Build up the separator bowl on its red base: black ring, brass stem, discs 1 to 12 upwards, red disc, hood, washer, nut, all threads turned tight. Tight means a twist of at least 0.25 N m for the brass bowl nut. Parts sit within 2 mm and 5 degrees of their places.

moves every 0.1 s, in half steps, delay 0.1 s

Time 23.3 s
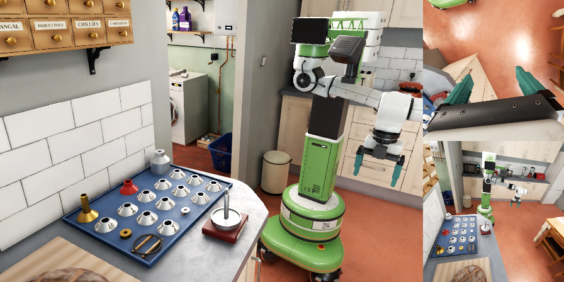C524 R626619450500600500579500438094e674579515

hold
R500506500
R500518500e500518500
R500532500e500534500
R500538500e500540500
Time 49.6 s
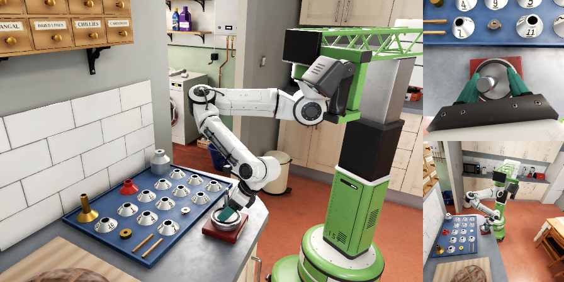C524 R510659459449584517532500595059e491573504

R500510500
R500510500
R500510500
R500500500
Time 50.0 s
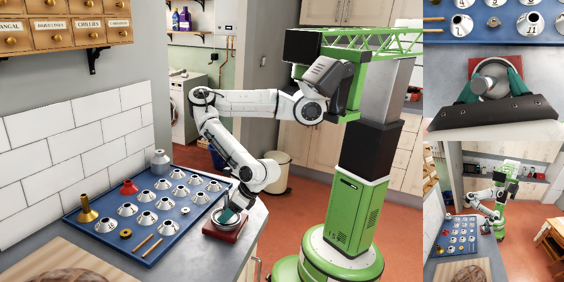C524 R511662459449584518532500595059e491575504

hold
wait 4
R500500500500500500493
hold
hold
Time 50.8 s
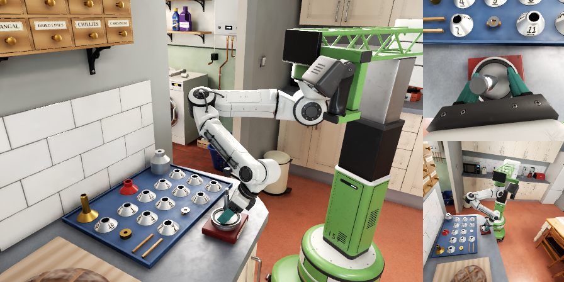C524 R511662459449584517532500595059e491575504

R500500500500500500504
hold
hold
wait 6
R500480500500500500491
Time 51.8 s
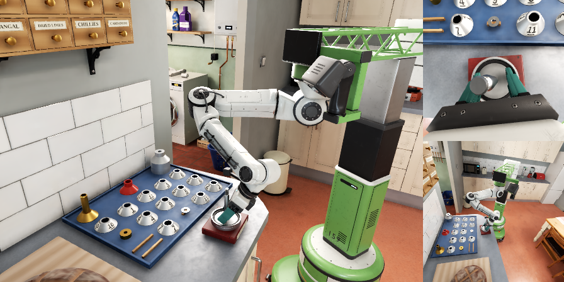C524 R511662459449584517532500595053e491575504

R498454499
R490424501500498500500
R476410504
R446420507500494500500
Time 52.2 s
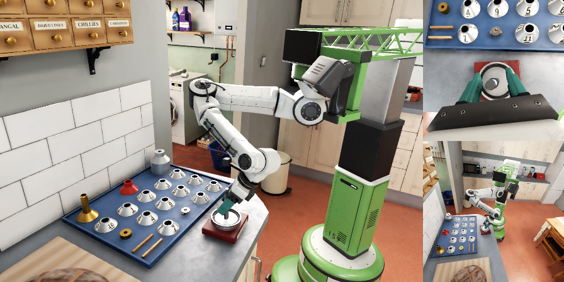C524 R509650459449584517531500595052e492568506

R418442507500490500500
R399468510500488500500
R392490510500486500500
R390500509499486502500e520480550
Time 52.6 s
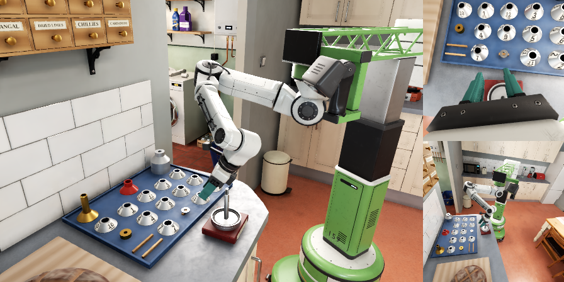C524 R488640461448584513523500597044e498553524

R389500511499486502500e518488539
R389498511500486500500
R389500511500486500500
R390500509499486502500
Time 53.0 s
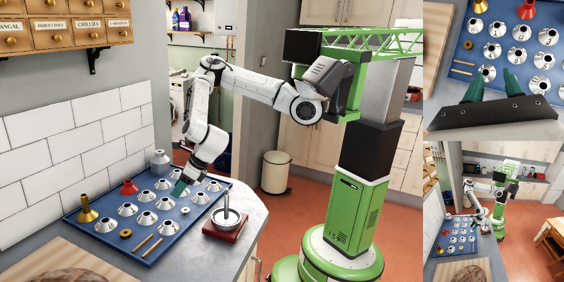C524 R467639463447584508515500599044e500552531

R390500509499486502500
R390500509499486502500
R390502509500486500500
R390502509500486500500
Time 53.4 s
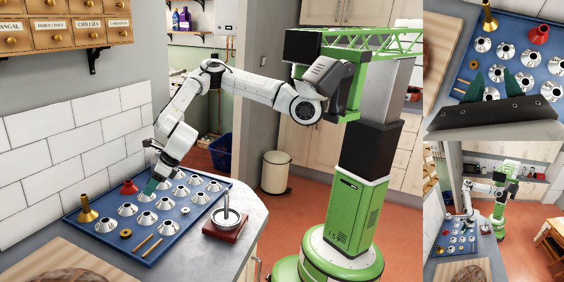C524 R441639465446584502503500600044e500556534

R391502508499486502500
R391500508499486502500
R391500508500486500500
R391502508500486500500
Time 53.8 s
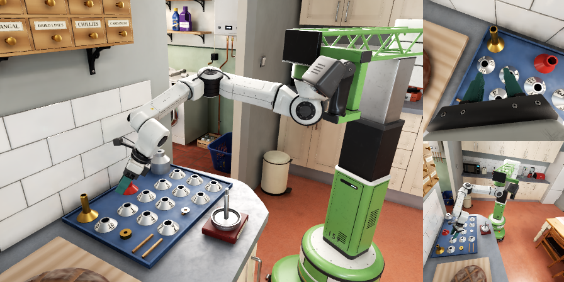C524 R420639467446584497494500600044e499562533

R393502506499486502500
R394502507499486502500
R400504506500486500500
R428516502500490500500
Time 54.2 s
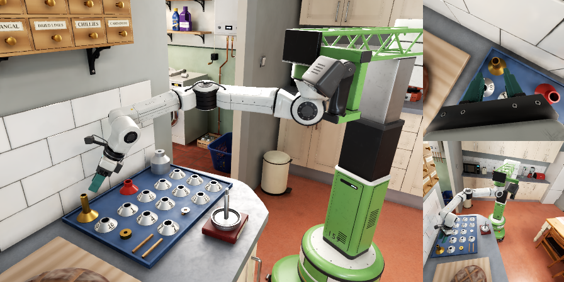C524 R397639470446584492484500599044e495573524

R458530500
R482524498499498502500
hold
hold
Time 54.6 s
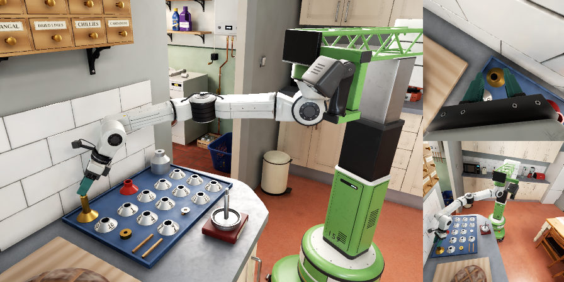C524 R388643470447584489480500598044e492581513

hold
hold
R501516498
R499534497
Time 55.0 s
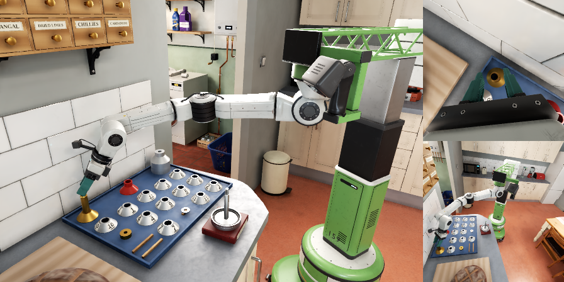C524 R388644470446584489480500598044e493581513

R498542499
R498538499
R498530499
R501524498
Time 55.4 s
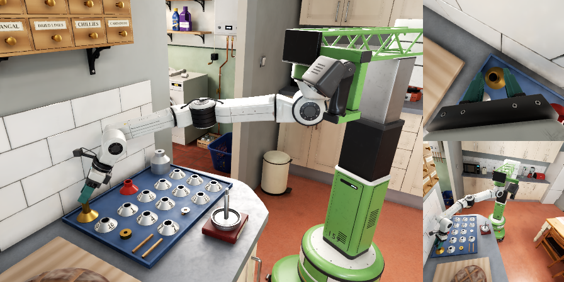C524 R388653470446584489480500598044e493587510

R502512501
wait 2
R500500500500500500460
R500500500500500500460
R500500500500500500460
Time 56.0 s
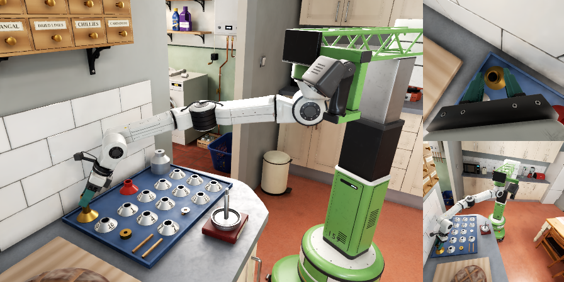C524 R388655470446584489480500598044e493588510

hold
R501498498500500500461
hold
hold
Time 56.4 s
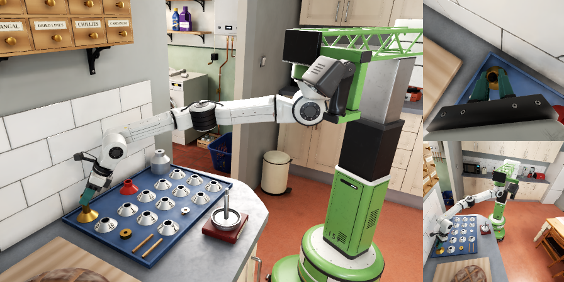C524 R388655470446584489481500598023e493588510

R500498500
R500494500
R502476501
R507452500
R530430497500504500500
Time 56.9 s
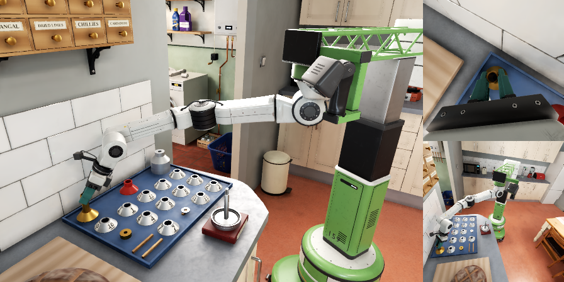C524 R388652469447584489480500598023e493587510

R561426493500508500500
R590440492500510500500
R604458492500512500500
R609470492500514500500
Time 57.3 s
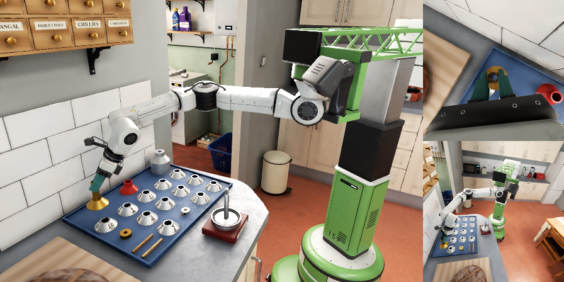C524 R402639468446584493486500599023e494573523

R611472492500514500500
R611470492500514500500
R610470491500512500500
R609470488500512500500
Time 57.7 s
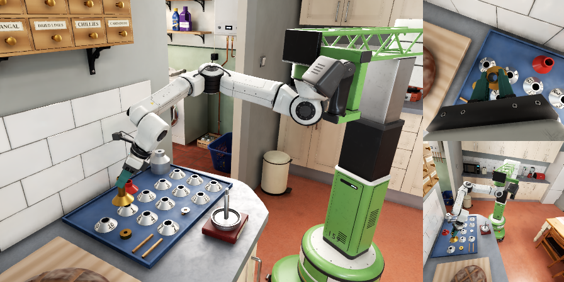C524 R426634466446584498496500600023e499558532

R611470489500514500500
R610468491500514500500
R610468491500514500500e512474507
R611470489500514500500e507488507
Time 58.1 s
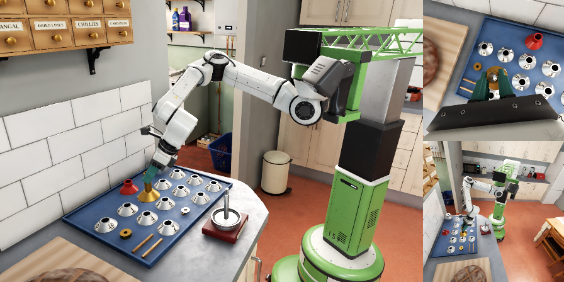C524 R449628464446584503506500600023e503547535

R609470488500514500500e500508507
R608468490500514500500
R608470490500512500500
R611470489499512502500e489504479
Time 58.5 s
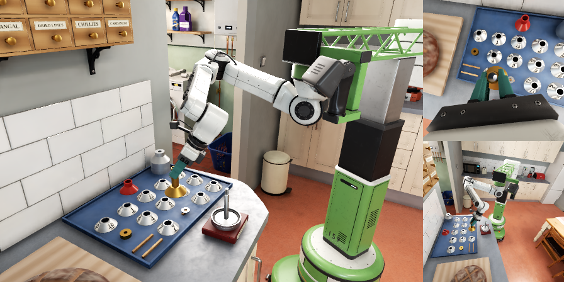C524 R472622462447584509516500599023e504546536

R612470487499514502500e482512472
R611470489500514500500e484496454
R609472488500514500500e485480441
R606478489500514500500e483482428
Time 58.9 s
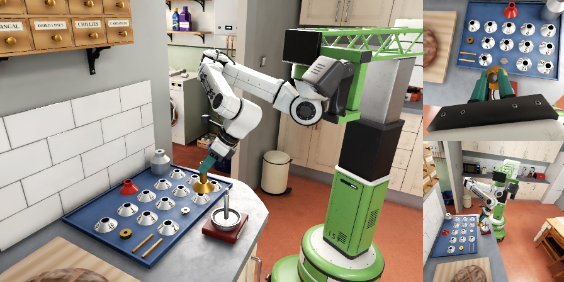C524 R496616460447584514525500597023e501546529

R596490489500512500500e483486421
R564514493e488490436
R528534496e490504459
R508526498500502500500e493508481
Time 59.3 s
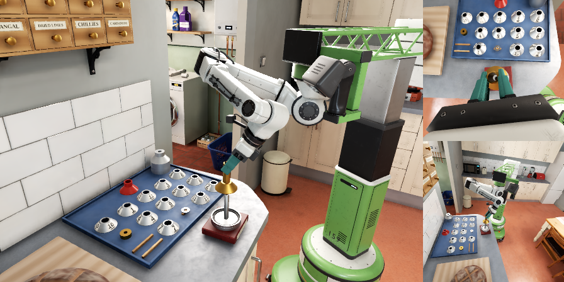C524 R512617459448584517531500595023e498542515

R504508498e496506491
Re499500497
hold
R500498500
R499506502501500498500
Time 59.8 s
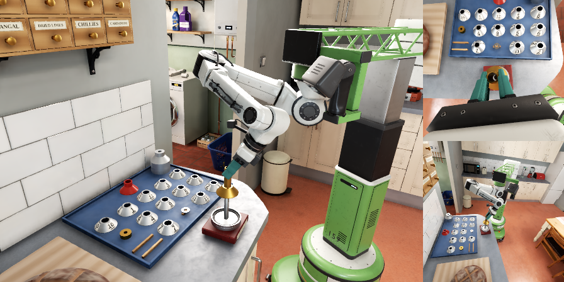C524 R512620458448584517532500595023e498544512

R498518503500500496500
R499534502
R500546500
R503550499
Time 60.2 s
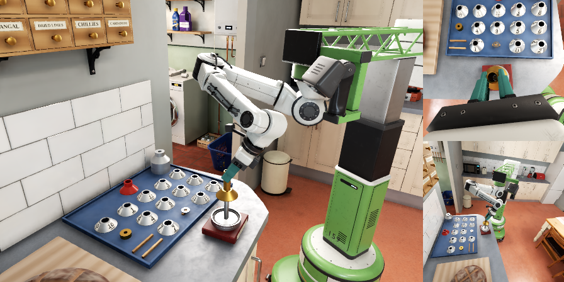C524 R512625459450585517532500595023e496547513

R502550501
R502550501
R500550500
R500542500
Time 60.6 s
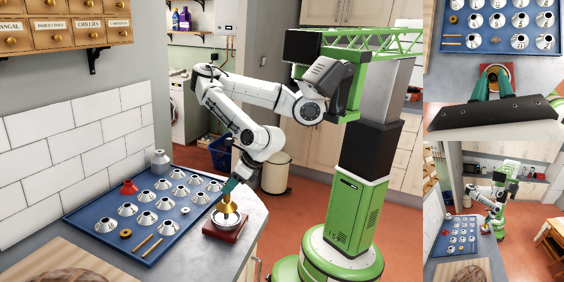C524 R512637459450585517532500595023e494556509

R500534500
R500524500
R498520499500500500523
R498510499
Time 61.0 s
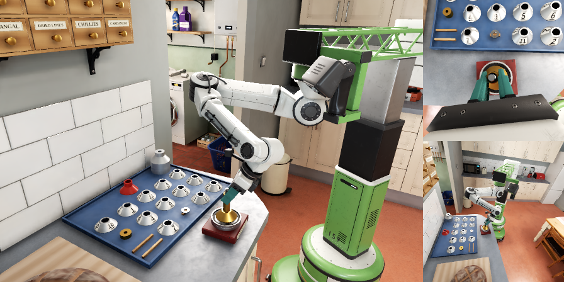C524 R512645459450585517532499595023e492563507

hold
hold
hold
hold
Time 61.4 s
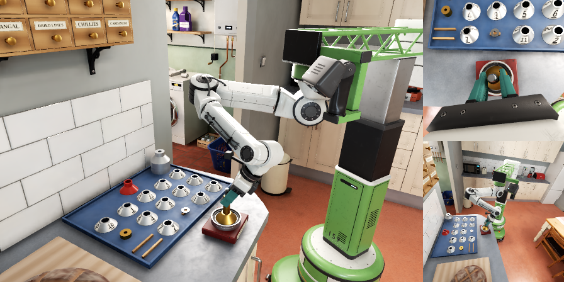C524 R512646459450585517532500595033e492564507

hold
hold
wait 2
R496480502500500500537
R488462504
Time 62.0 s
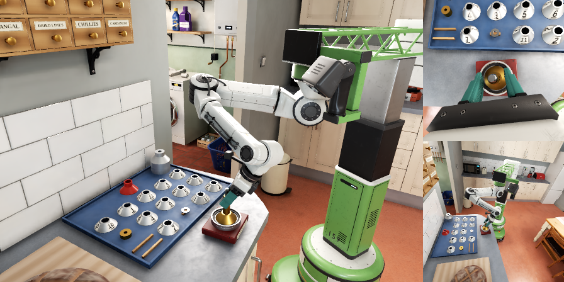C524 R512646459450585517532499595046e492564507

R455470512
R419494520500498500500
R398508524e520478574
R397514525499498502500e519486559
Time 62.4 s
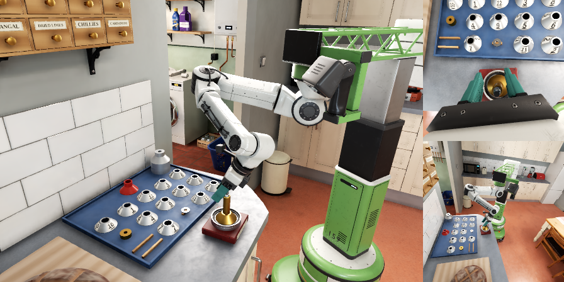C524 R502642461450585517532499595052e495557516

R395518524
R395518524499498502500
R398518524500496500500
R397518525
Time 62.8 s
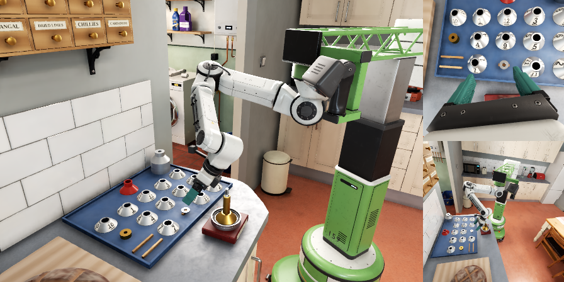C524 R480645466449585516530500595083e498556528

R397518525499498502500
R398518524
R398518524501498503500
R396518522
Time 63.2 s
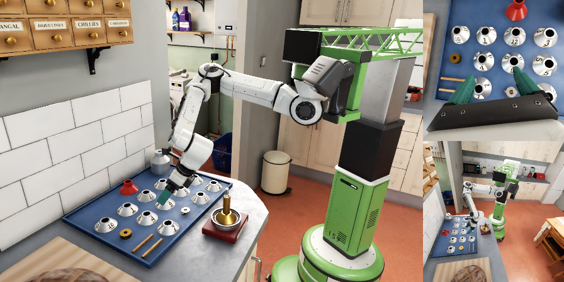C524 R458649471449585516529500596083e499559534

R396518522499498502500
R398518524499496502500e492528490
R398518524e491528485
R406520519
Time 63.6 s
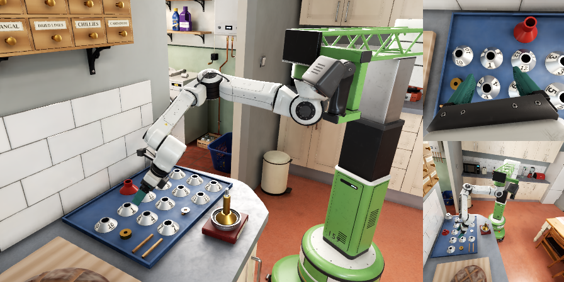C524 R435653477448584515527500596083e498565533

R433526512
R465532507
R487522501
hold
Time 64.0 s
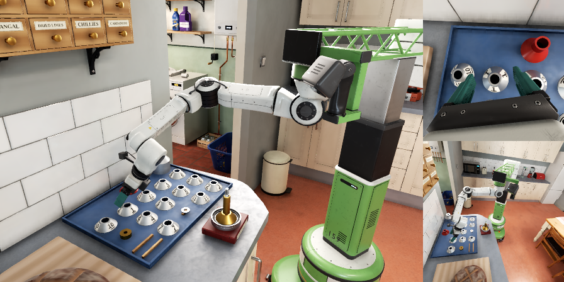C524 R420659480448584515527500596083e497572530

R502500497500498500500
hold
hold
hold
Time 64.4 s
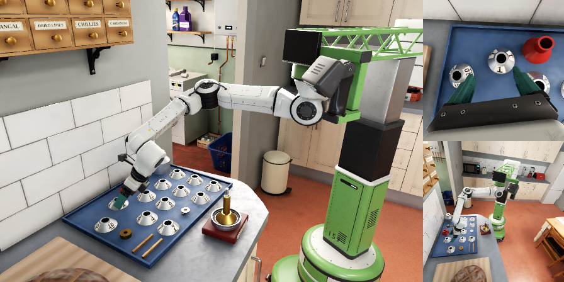C524 R420660480447584514526500597083e496573529

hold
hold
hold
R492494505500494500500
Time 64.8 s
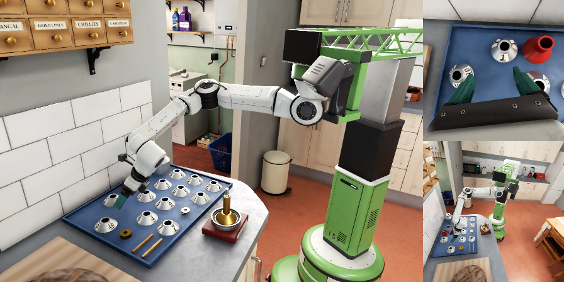C524 R420660480448584514526500597083e496573529

R483488513500486500500
R471486524500476500500
R459490531499468502500
R455494533499464502500
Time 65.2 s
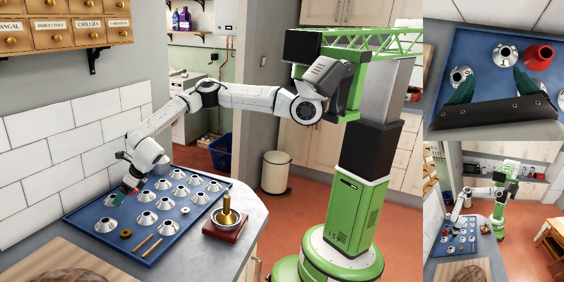C524 R416658482446584509516499599083e498573532

R455494533500464500500
R455492533500464500500
R458496533500464500500
R470510526500472500500
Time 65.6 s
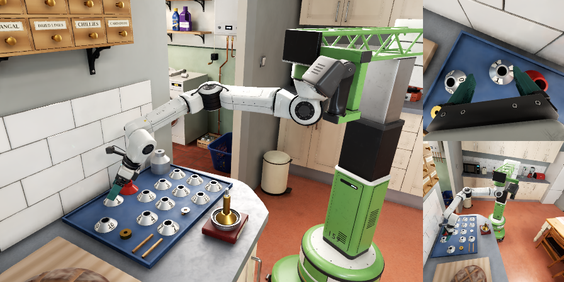C524 R407657489446584495490500599083e500578539

R483522515499484502500
R493518503499492502500
hold
R500498500
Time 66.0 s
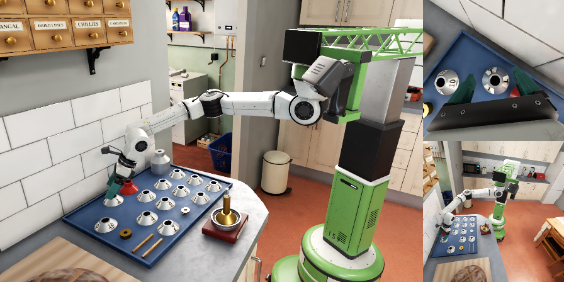C524 R402660493447584487476500597083e502586540

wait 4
R501498498
hold
hold
hold
R500514500
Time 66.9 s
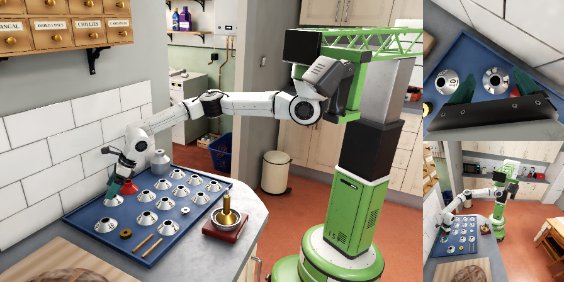C524 R402660493447584487476500597083e502585540

R500530500
R500538500
R500534500
R502528501
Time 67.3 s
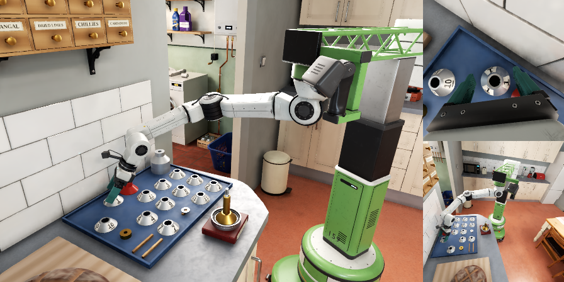C524 R402665493447584487476500597083e501589539

R502522501
R500512500
hold
R500502500500500500484
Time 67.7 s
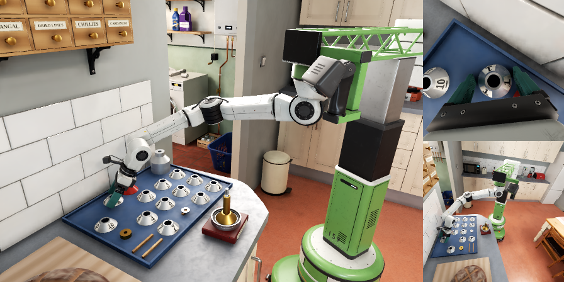C524 R402670493447584487476500597083e501591538

hold
hold
hold
hold
hold
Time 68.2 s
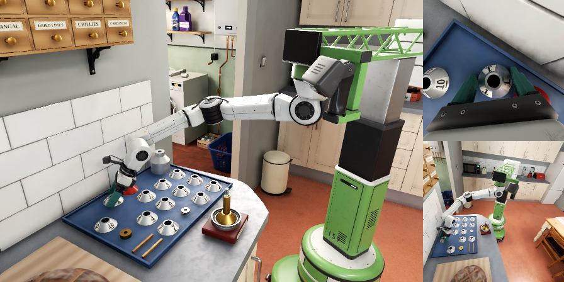C524 R402670493447584487476500597073e501591538

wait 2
R500482500
R506458499
R527434491500504500500
R553430483500508500500
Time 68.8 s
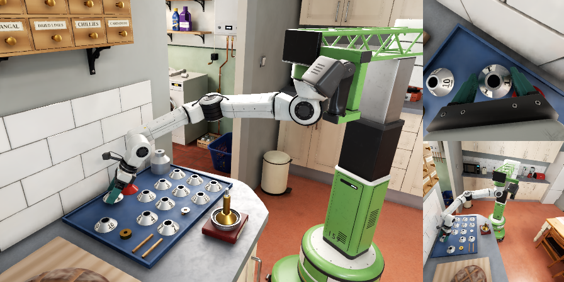C524 R403664493447584487476500597073e501589539

R577440475501512498500
R592456473499514497500
R599464470499516497500
R600466468500516500500
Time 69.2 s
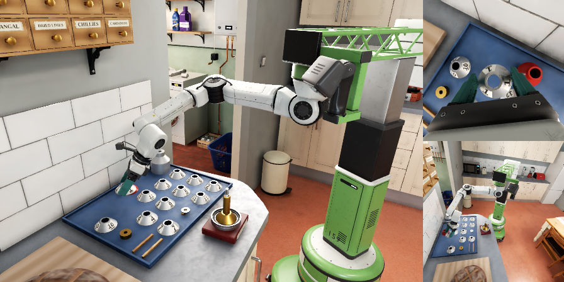C524 R420652488446584492485500599073e504572546

R600466468500516500500
R600466468501514498500
R600466468501514498500
R600466468501516498500
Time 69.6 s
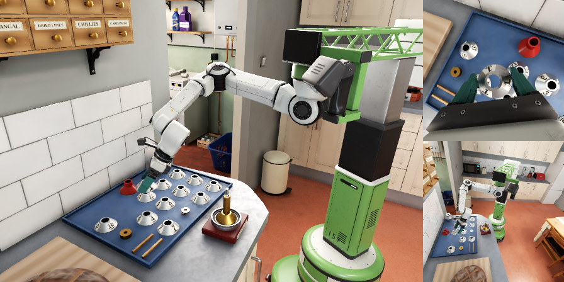C524 R444644480445584499497500600073e507558548

R600464468498516499500
R600464468500516500500
R600464468501516498500e492466471
R598466467501514498500e489468465
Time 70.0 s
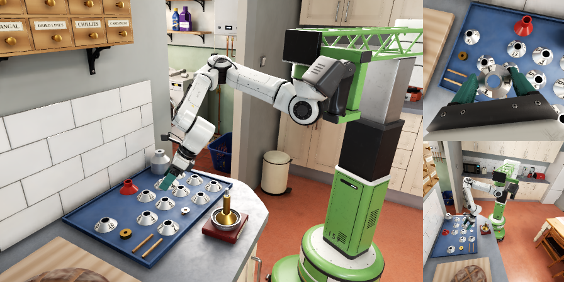C524 R462637475445584504507500600073e507553546

R600466468500514500500e487472457
R601466467500516500500e483476452
R601470467501516498500e477488443
R601476467501516498500e469506436
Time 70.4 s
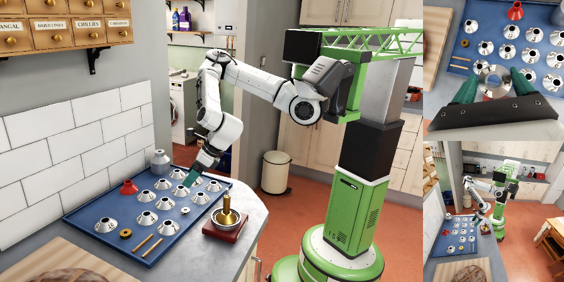C524 R483630468446584510518500598073e505546538

R603484468500516500500
R602496469500516500500
R585522473501512498500
R561546482501510498500
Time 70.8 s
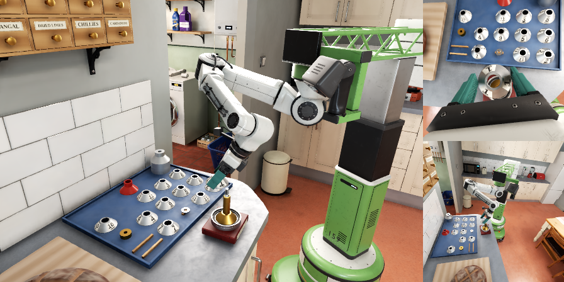C524 R504628461447584515529501596073e498548522

R532554490
R512548496
R503530499
hold
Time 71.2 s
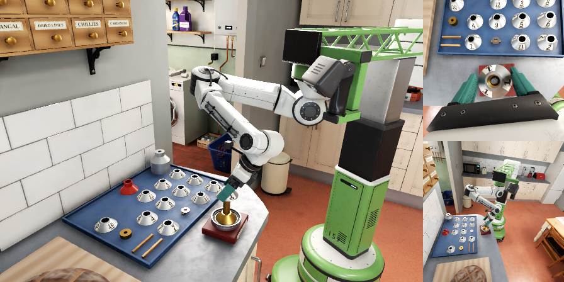C524 R510639459448584518532500595073e493557509

R500500500
hold
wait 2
R500510500
R500522500
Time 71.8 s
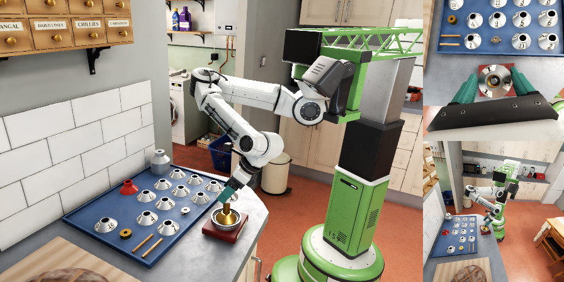C524 R510639459448584518532500595073e493559509

R500538500
R500550500
R500558500
R500558500
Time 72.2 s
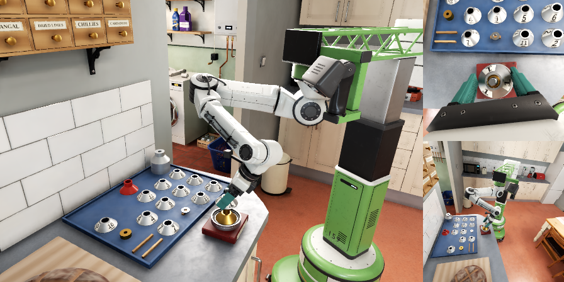C524 R510647459448584518532500595073e492565507

R501550498
R501538498
R500526500
R502516501500500500510
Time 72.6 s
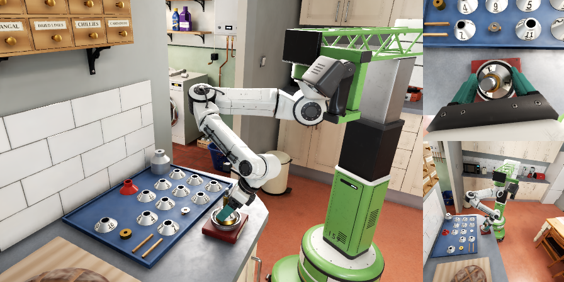C524 R510658459448584518532500595073e491573505

R502508501500500500504
hold
hold
hold
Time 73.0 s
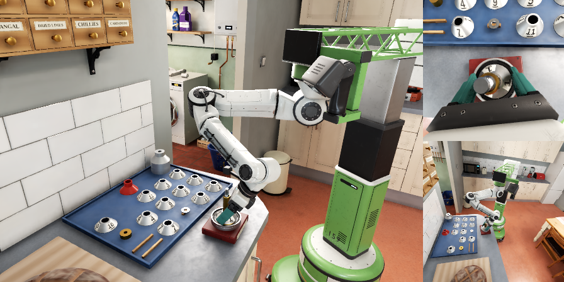C524 R510660459448584518532500595074e491575505

hold
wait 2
R498480499500500500510
R498456499e501462506
R501424498e503436511
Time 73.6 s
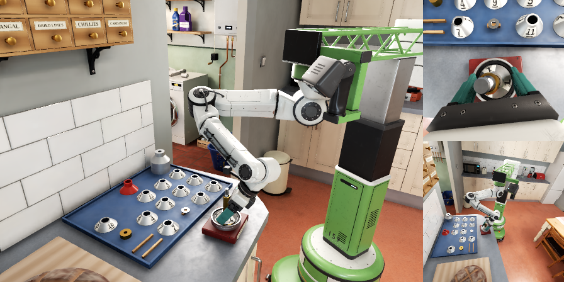C524 R510659459449584518532499595077e491574505

R501410503
R499402513500506500500
R497408527500512500500
R493434550500522500500
